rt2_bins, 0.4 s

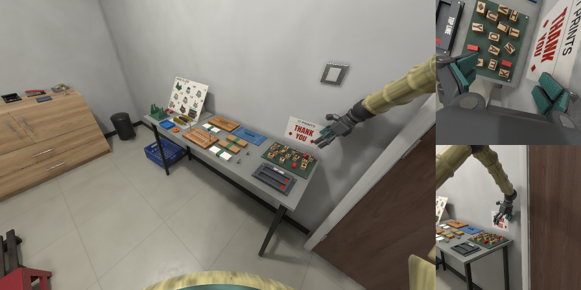R 803 -566 149, 28 32 -90, 74 -67 0, 110. Base. Camera 136 -2 640, 79 -2 -61, -2 -100 0

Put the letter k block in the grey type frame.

0 132 130 86 128 127 126 91 128 128 128
